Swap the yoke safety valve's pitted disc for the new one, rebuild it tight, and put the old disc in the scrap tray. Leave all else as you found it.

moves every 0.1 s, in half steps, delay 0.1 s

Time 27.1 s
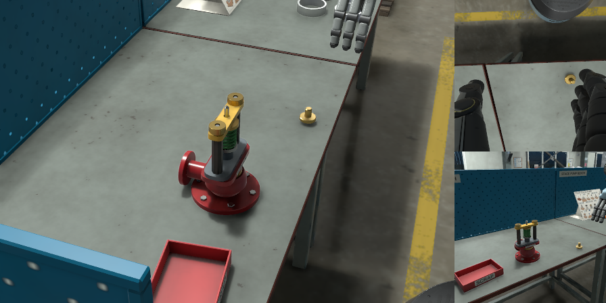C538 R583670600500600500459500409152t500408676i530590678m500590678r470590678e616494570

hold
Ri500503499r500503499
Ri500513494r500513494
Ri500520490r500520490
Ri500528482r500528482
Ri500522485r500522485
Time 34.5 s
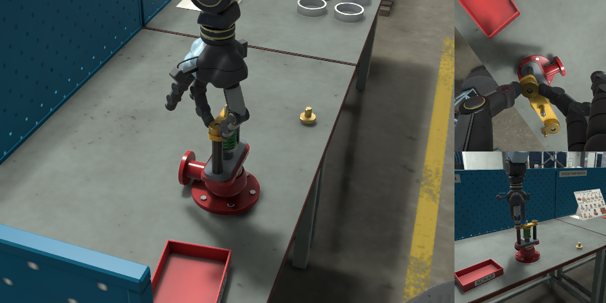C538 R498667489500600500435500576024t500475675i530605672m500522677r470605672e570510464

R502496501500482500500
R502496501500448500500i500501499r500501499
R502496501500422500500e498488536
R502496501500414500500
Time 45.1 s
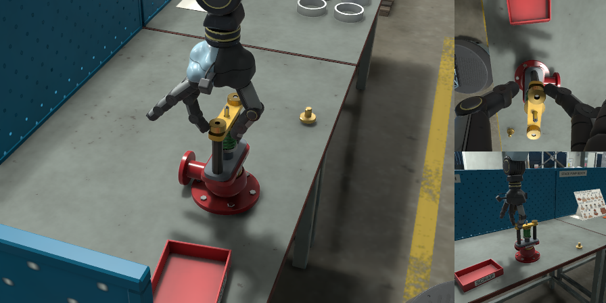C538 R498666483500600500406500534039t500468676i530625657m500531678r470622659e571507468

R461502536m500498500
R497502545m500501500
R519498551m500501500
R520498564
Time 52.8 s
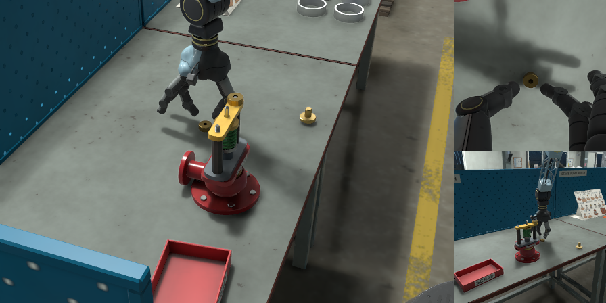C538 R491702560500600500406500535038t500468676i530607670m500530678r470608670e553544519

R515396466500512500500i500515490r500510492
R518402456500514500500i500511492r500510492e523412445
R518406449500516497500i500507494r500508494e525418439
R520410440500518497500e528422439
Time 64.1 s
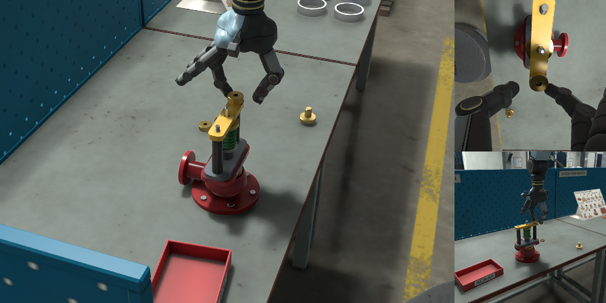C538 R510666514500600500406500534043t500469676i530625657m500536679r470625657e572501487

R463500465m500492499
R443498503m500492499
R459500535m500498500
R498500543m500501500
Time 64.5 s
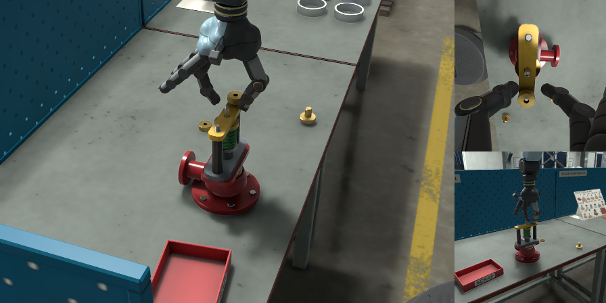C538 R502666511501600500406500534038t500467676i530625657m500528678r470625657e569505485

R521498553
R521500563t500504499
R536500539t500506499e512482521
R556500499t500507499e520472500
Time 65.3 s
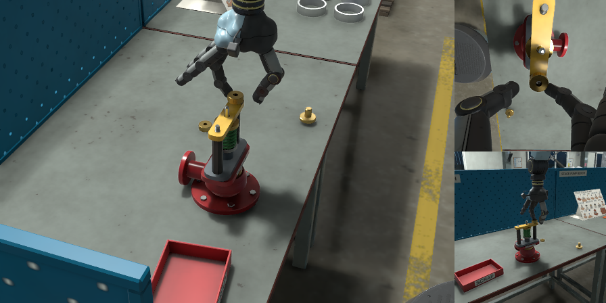C538 R510666514500600500406500534043t500469676i530625657m500536679r470625657e571501487

R463498463m500492499e489518474
R443498503m500492499e480528497
R459502535m500498500e485520517
R498502543e495504526
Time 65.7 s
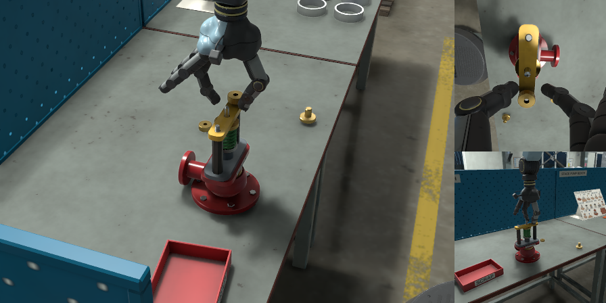C538 R502666511501600500406500534038t500467676i530625657m500528678r470625657e569505484

R518496553m500502500
R521498563t500504499
R535500536t500507499m500501500
R556500494t500507499
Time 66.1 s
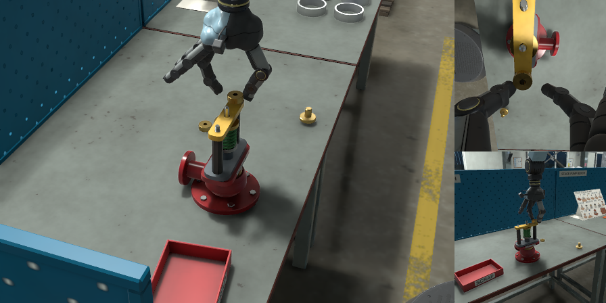C538 R507666521500600500406500534040t500466676i530625657m500530678r470625657e570503491

R541496465t500503500
R504498458t500500501
R481502449t500499500
R480502440
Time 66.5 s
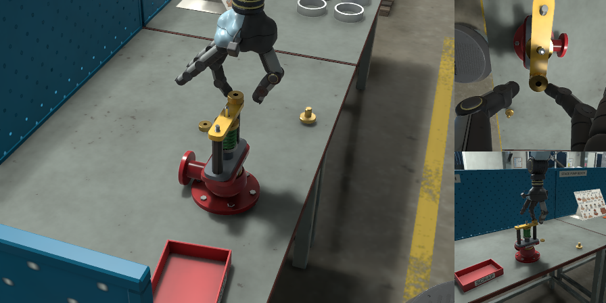C538 R510666513500600500406500534044t500469676i530625657m500535679r470625657e572501487

R463498465m500492499
R444500506m500493499
R459502535m500498500
R498502543m500501500
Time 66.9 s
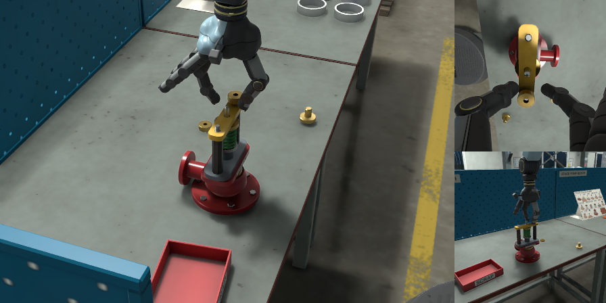C538 R502666511501600500406500534037t500468676i530625657m500528678r470625657e569505485

R519496551e502494531
R521498563e504492535
R535500536t500506499e512482524
R557500497t500507499e521472505
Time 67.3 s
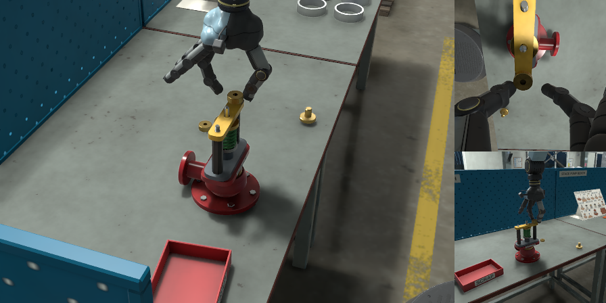C538 R507666521500600500406500534040t500466676i530625657m500530678r470625657e570503491

R541498465t500502500e515480483
R501498461e502498474
R471502476e492512477
R468502489m500495499
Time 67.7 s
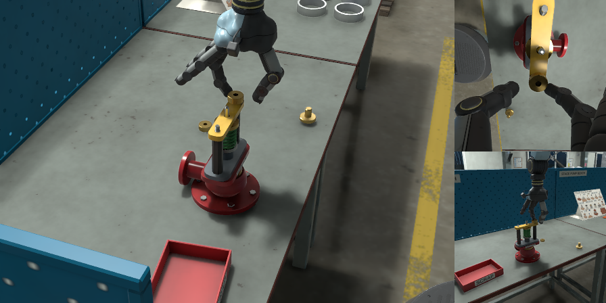C538 R509666515500600500406500534041t500469676i530625657m500533679r470625657e571501487

R481498499m500495499
Rm500498500
R500500500
Rm500501500
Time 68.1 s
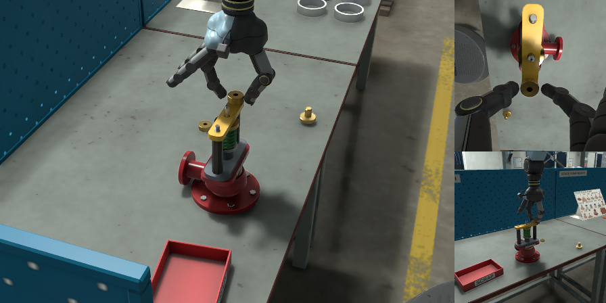C538 R507666515500600500406500534037t500469676i530625657m500529678r470625657e570503487

hold
hold
R499498502t500502500m500498500
Rt500505500m500495500
hold
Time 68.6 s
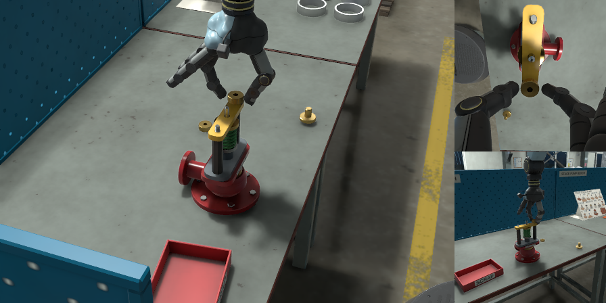C538 R507665514500600500406500534036t500469676i530625657m500529678r470625657e570503487

R502498501500494500500t500505500m500495500
R502498501500466500500t500501500m500495500
R500498500500436500500t500501500m500499500
R499496502500434500500t500504499i500499501m500494498r500498502
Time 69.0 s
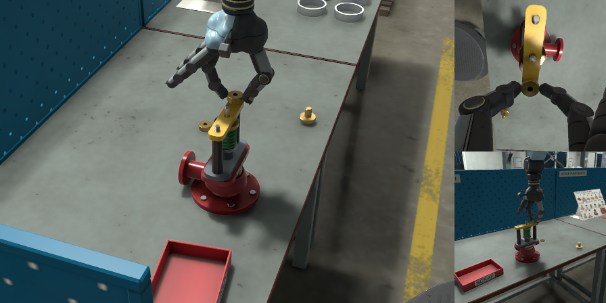C538 R507665514500600500402500519029t500472676i530625657m500525678r470625657e571502490

R500494500500452500500t500508497i500495504m500489496r500493506
R502494501500476500500t500511497i500491508m500485495
Rr500493506
Rt500510497i500492506r500492506
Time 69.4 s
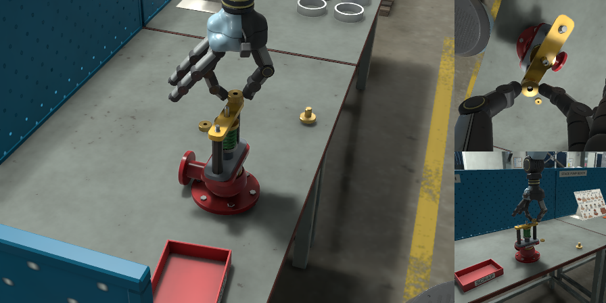C538 R507664514500600500401500489026t500474676i530619662m500524678r470619662e572501494

R500500500500500500500i500492506r500492506
R500496500i500492506r500492506
R498480503500502500500i500492505r500492505
R490466510500506500500i500496503r500493504
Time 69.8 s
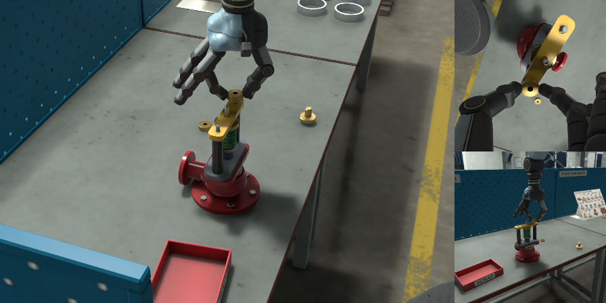C538 R507664515500600500401500489026t500474676i530610669m500524678r470611668e572500494

R470474527500516500500r500497502
R448498546500526500500i500498501r500495502
R436534560498532499500i500500499r500495503
R435560561500534500500r500496502e446582520
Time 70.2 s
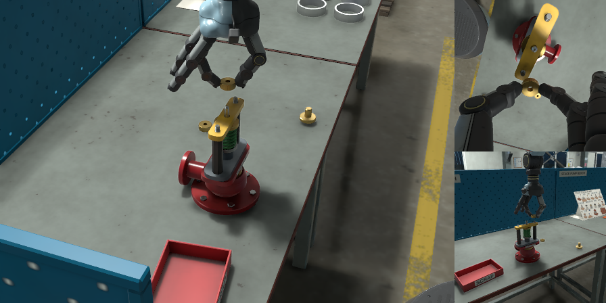C538 R500661521500600500400500502026t500474676i530605672m500524678r470604672e569505496

R442578554500530500500r500496502e443592517
R448588546500526503500e447596518
R456600540500522503500
R462606534500518503500r500497501
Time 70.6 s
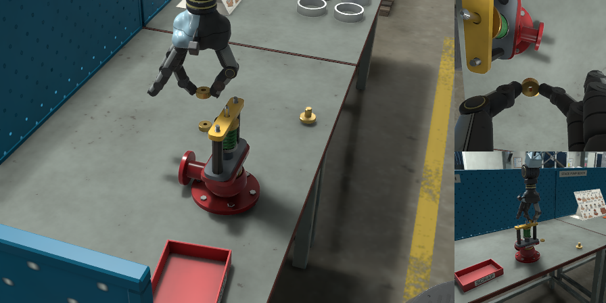C538 R488677532501600500403501523026t500474676i530602674m500524678r470599675e557525500

R471610526500514503500
R480612517500512503500
R486610512r500498501
R492602507500504503500
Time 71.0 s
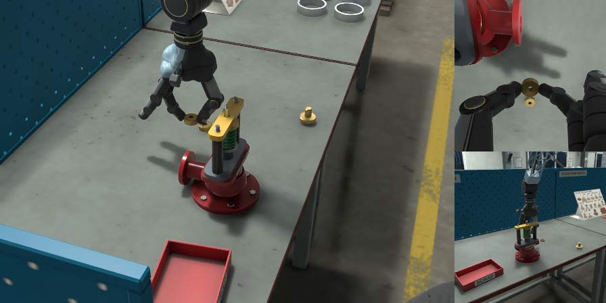C538 R482700537501600500406501533026t500474676i530602674m500524678r470596676e551546505

R496580502
R500554500
R500530500
R502516501
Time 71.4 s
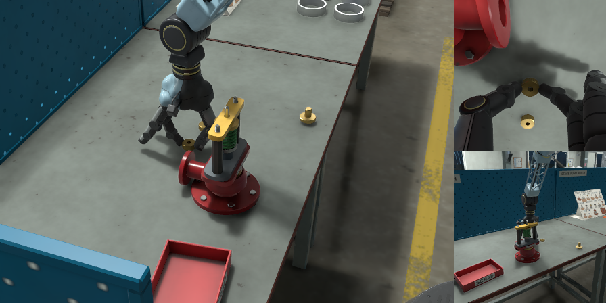C538 R482715538500600500406500534026t500474676i530602674m500524678r470595676e548556506

R500506500
hold
hold
Rt500505499i500503498m500492498
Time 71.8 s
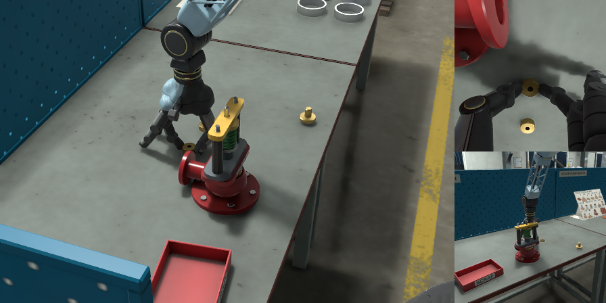C538 R482716538500600500406500534026t500474675i530602674m500524678r470595676e548557507

R500500500t500499500i500501500m500499500
Rm500501500
Rt500499500
R501500498t500499500m500501499
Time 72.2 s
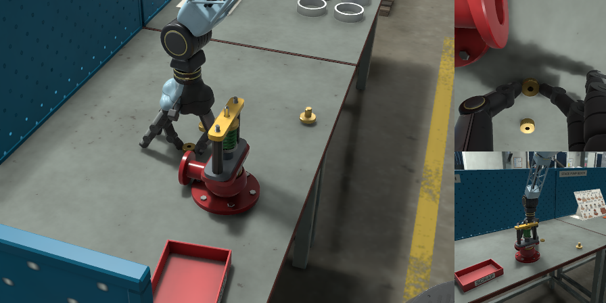C538 R482716538500600500406500534029t500473676i530602674m500526678r470595676e548557507

R501496498t500498500r500502499
R500480500t500494500i500505497m500504499r500507497
R500460500t500494500i500513491m500505500r500517491
R501430498t500496500i500515489m500504500r500517490
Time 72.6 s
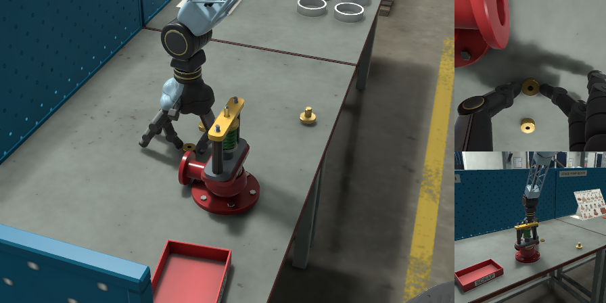C538 R482714538500600500406500534034t500470676i530604673m500528677r470599675e549553506

R504408495i500510493r500515490e514426481
R506394492i500511491r500512491
R510394487i500509493r500511491
R514398478r500509493
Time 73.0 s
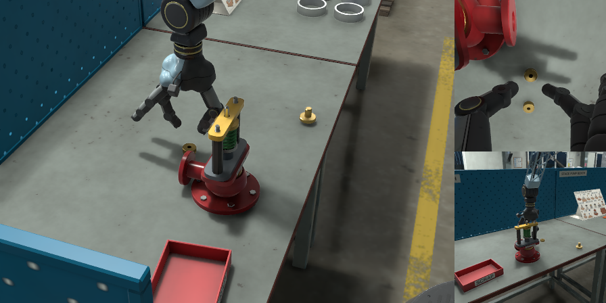C538 R483695536499600500406499534040t500468676i530619662m500531678r470617663e553536503

R516400472
R522402464500500500500
R524404458i500501499
R530412450502500501500i500501499
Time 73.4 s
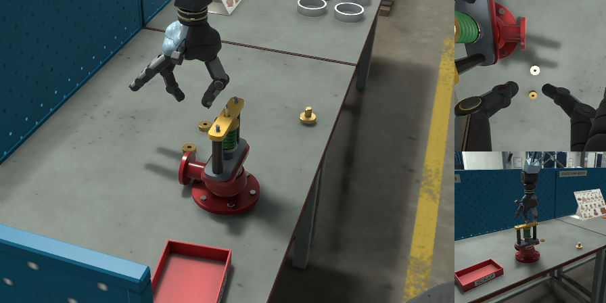C538 R486674530498600500406498534040t500468676i530624658m500531678r470625657e561518497

R536420442
R541432431502500501500e546430444
R544446423e546438442
R549472417502500501500e539454444
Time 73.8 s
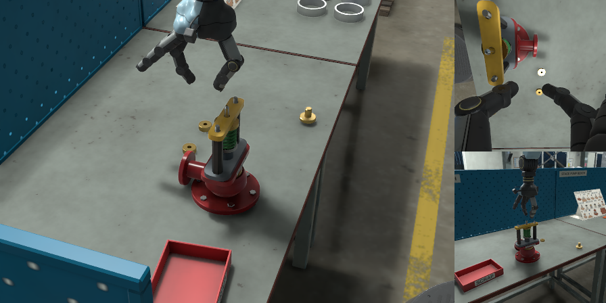C538 R494659518496600501406496534040t500468676i530625657m500531678r470625657e570503486

R547500420e527472450
R536536437500500500500e503500465
R521560461e483524483
R509564484500500500500e475532497
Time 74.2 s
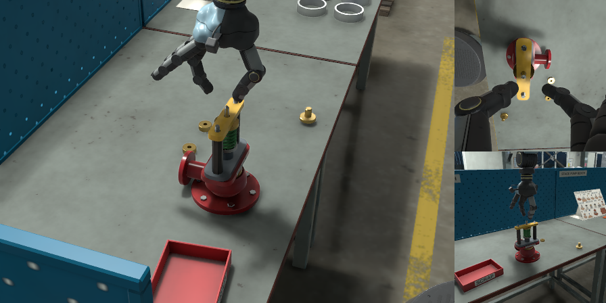C538 R502661503495600502406495534040t500468676i530625657m500531678r470625657e572501479

R504548495t500502500m500499500e480528503
R503526500t500505500m500496500e488516506
R502512501e495508504
R499502502t500505500m500496500e499502502
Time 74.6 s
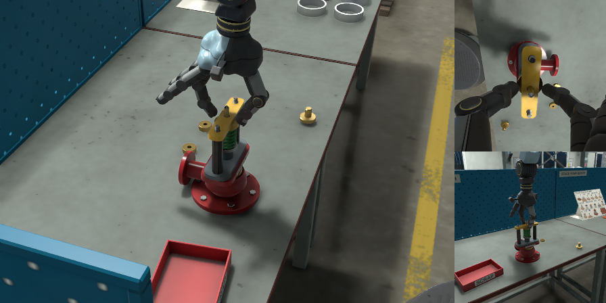C538 R503669502495600502406495534036t500470676i530625657m500529678r470625657e569505479

Rt500505500m500496500e499500502
Rt500505500
Rt500505500m500496501
Rt500502499m500497499
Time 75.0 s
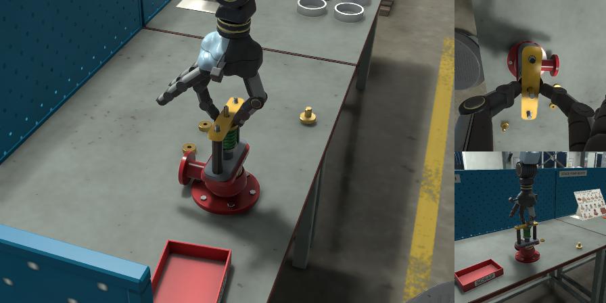C538 R503670502495600502406495534028t500474676i530625657m500525678r470625657e569505479

Rt500508497i500495504m500486495r500497502
Rt500515494i500493506m500476490r500493506
Rt500517493i500493506m500474489r500493506
Rt500518494i500492506r500492506
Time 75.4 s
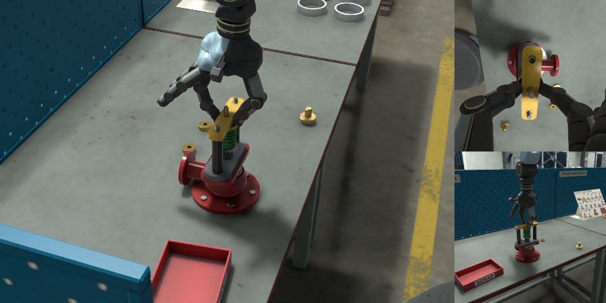C538 R503670502495600502406495534025t500475675i530620661m500523677r470620661e569505479

R500496500t500517494i500492506m500475490r500492506
R500478500i500492506r500492506
R499458502i500492505r500492505
R499438502i500492505r500492505
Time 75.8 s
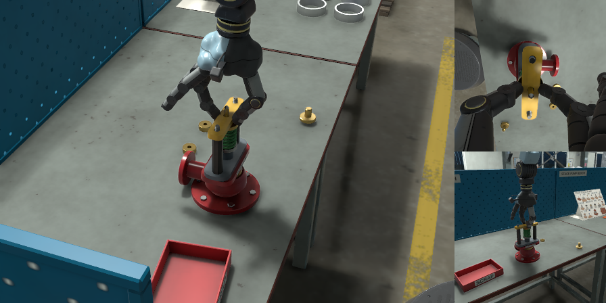C538 R503668502495600502406495534024t500476675i530611668m500523677r470611668e571503479

R501434506i500492505r500493504
R491444526i500492505r500492504
R485462551
R473490577i500497502r500494503
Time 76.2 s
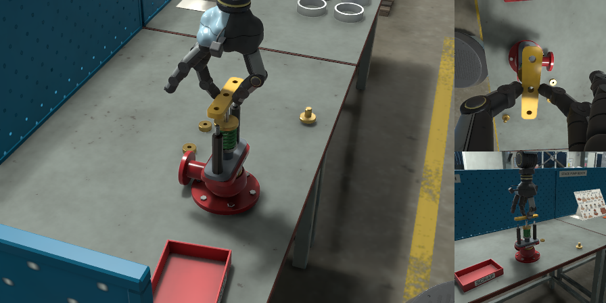C538 R502656505495600502406495534024t500476675i530602674m500523677r470602673e575497481

R469516592i500499500r500494503e470532550
R468538593e461548556
R469550589e460554557
R471558583i500498501e460560557
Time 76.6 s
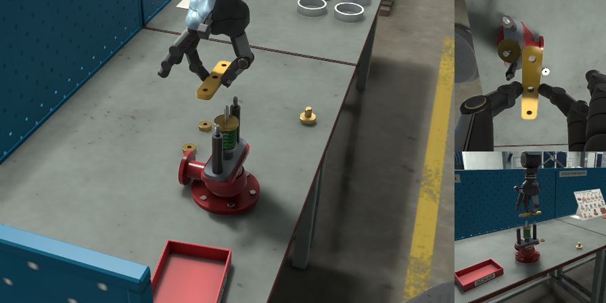C538 R495660523496600502406495534024t500476675i530599675m500523677r470596676e568506492

R475566578e461564556
R476574569i500497501e462568554
R479580562e463572550
R482586554e466576547
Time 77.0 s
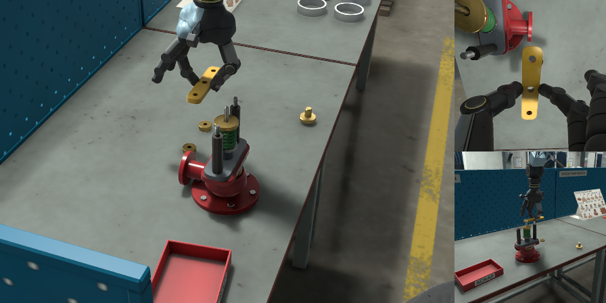C538 R490675538496600502406496534024t500476675i530597676m500523677r470595676e560520503

R484590548i500498501e468580543
R487596538e471582539
R490598527e475582531
R494596518e478580523
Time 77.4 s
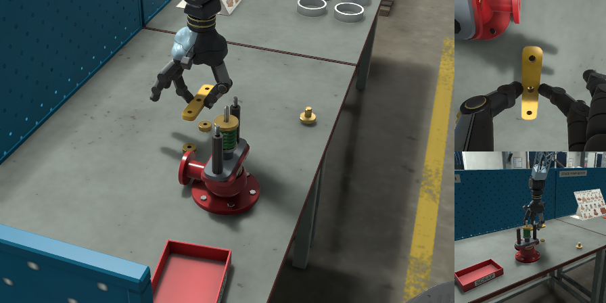C538 R487695548496600502406496534024t500476675i530595676m500523677r470595676e553538511

R497586510
R499566504
R499544502
R500522500
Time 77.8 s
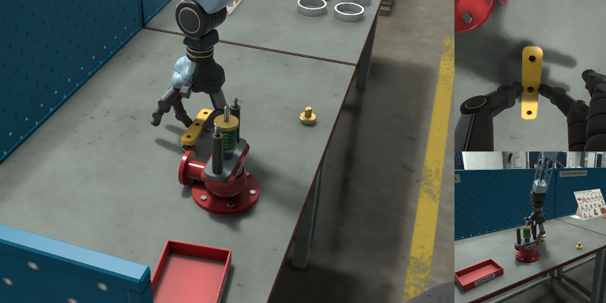C538 R486711550496600502406495534024t500476675i530594677m500523677r470595676e551550514

R501510498t500513496m500481493
Rt500504499m500493498
Rt500499500m500501500
R500500500
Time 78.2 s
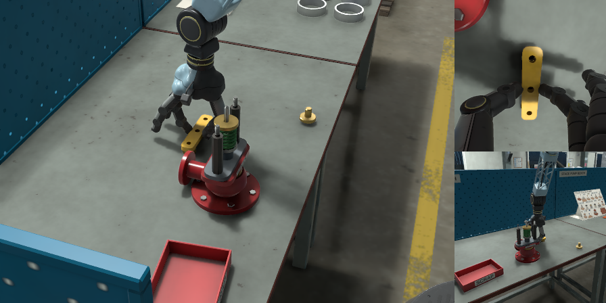C538 R486713550495600502406495534026t500475676i530594677m500524677r470595676e550551514

Rt500499500
Rt500499500m500500499
Rt500497500m500502500
Rt500495500m500504500
hold
Ri500511494r500511494
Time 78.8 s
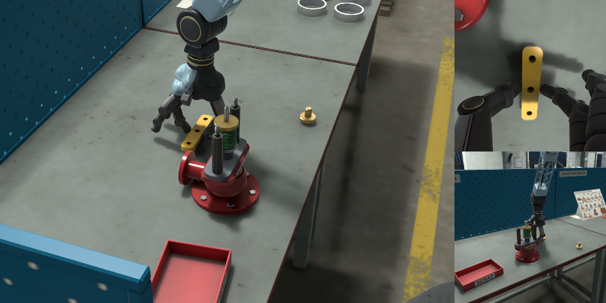C538 R486713550495600502406495534035t500470676i530594677m500529677r470595676e550551514

Rt500498500i500517491r500517491
Ri500517491r500520488
Rt500499500i500516489m500500501r500516489
Ri500513490r500513490
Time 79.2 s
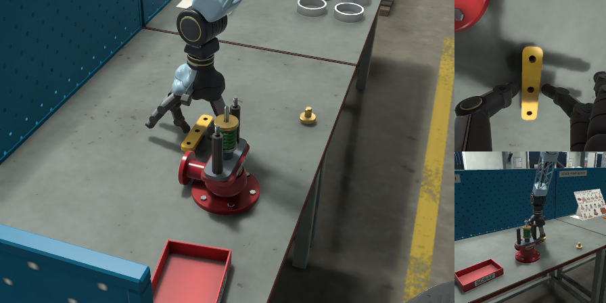C538 R486713550495600502406495534038t500469676i530613667m500530678r470614665e550551514

Ri500510492r500510492
Ri500508493
hold
R500496500
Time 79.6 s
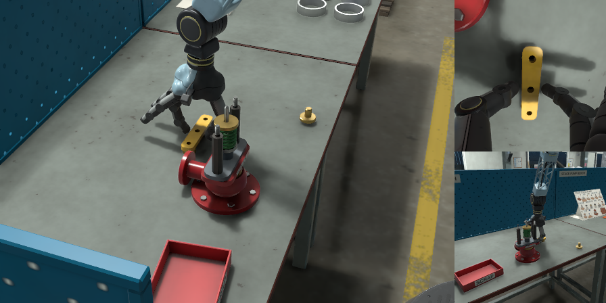C538 R486713550495600502406495534038t500468676i530623658m500530678r470624658e550551514

R500480500r500501499
R501458498t500502500m500498500
R505430494m500497499
R510412487t500505499i500497503m500492498r500497502
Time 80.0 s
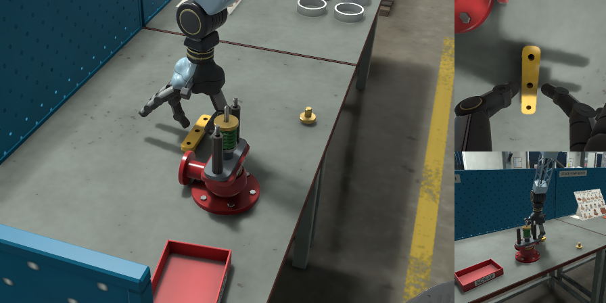C538 R486706549495600502406495534036t500469676i530624657m500528678r470625657e552544513

R513400480t500502500i500501500m500498500r500500499
R519400471t500503499i500499501m500495499r500499501
R522402464t500500501i500501499m500502501r500502498e530414460
R524406461e533416455
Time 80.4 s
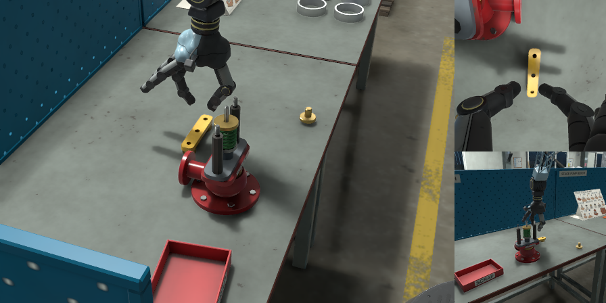C538 R490685544494600502406494534029t500472675i530623658m500524677r470624657e558526507

R527408457
R528410451
R532414447m500501500
R534418443
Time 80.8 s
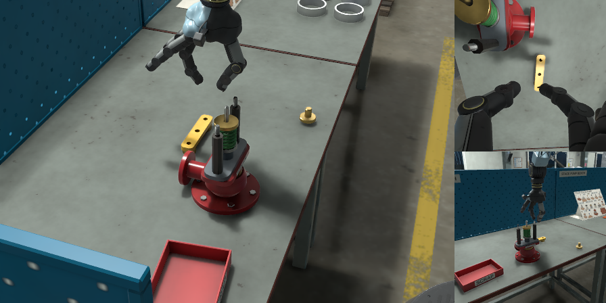C538 R495667534494600502406494534031t500471676i530624657m500526678r470624657e566509499

R538428439
R540444433
R539482434
R534520441500500500500
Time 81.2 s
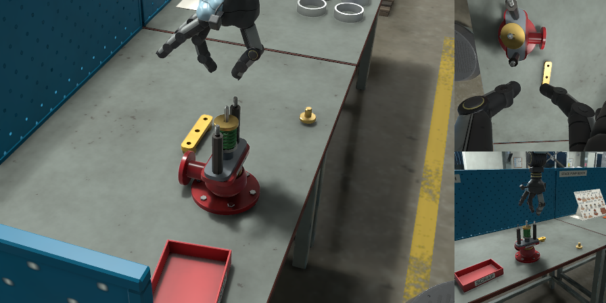C538 R503656521494600502406494534032t500471676i530624657m500526678r470624657e575497490

R524562458
R516584475
R508580489
R502558497t500503499m500498500
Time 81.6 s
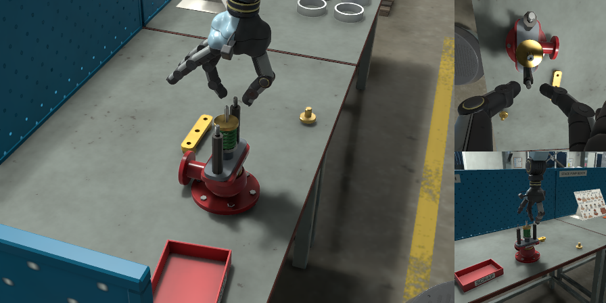C538 R507670515495600502406494534032t500471676i530624657m500526678r470624657e570504489

R500530500t500506499m500495500e484522501
R502514501
Rt500505500m500495500
Rt500505500m500495500
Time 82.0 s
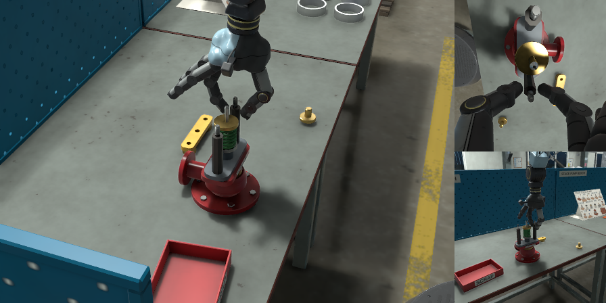C538 R507674514494600502406494534022t500476676i530624657m500522678r470624657e567507489

Rt500504500m500495500
Rt500505500m500495500
Rt500501500m500497499
Rt500505498i500496503m500492497r500498502
R500500500t500508496i500493506m500486494r500495504
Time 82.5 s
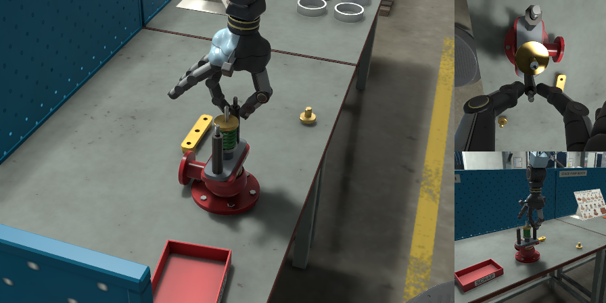C538 R507674515494600502406494534017t500479676i530624657m500519679r470624657e568507489

Rt500510496i500492506m500485494r500493506
R500496500t500510496i500492506m500484494r500492506
R500478500i500492506r500492506
R500456500i500492505r500492506
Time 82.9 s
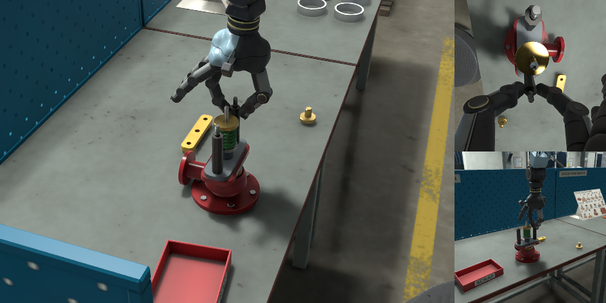C538 R507674514494600502406494534015t500480675i530615664m500518678r470617663e568506489

R500434500i500492505r500492505
R502422501i500492505r500492505
R500418500i500492505r500492505
R500418500i500492504r500493504
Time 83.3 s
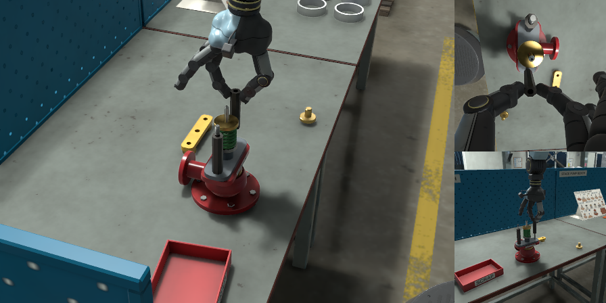C538 R507661515494600502406494534015t500480675i530606670m500518678r470608669e575496487

R500418500i500492504r500493504
R500420500i500493504r500493504
R495426494
R483438483i500497502r500494503
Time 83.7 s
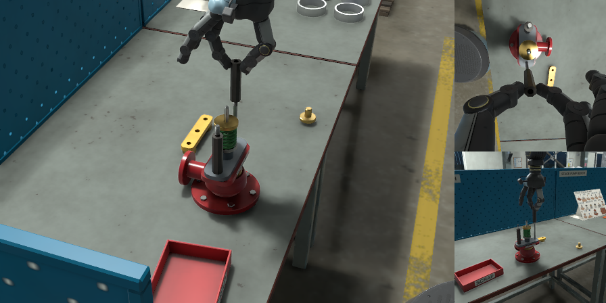C538 R507644514494600502406494534015t500480675i530597675m500518678r470599674e584487485

R457470463e495508469
R435504447e469536462
R425538437e451558462
R426556438e445568467
